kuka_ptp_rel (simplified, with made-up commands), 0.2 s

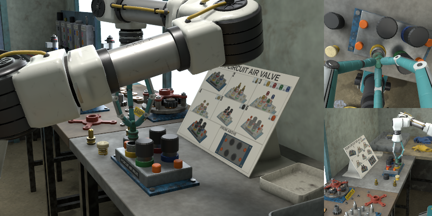R joints 116 21 -79 127 111 -94 -144, 423 50 131, 0 0 -100, -31 -95 0, 10, tips 0 -10 198, 10 6 199, -10 6 199. Torso joints 200. Camera -18 -870 433, 48 84 -25, 87 -50 0

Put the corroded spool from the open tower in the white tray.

PTP_REL {A1 2.56, A2 0.67, A3 0.64, A4 -1.26, A5 2.50, A6 -0.66, A7 0.54}
GRIP(15.6)
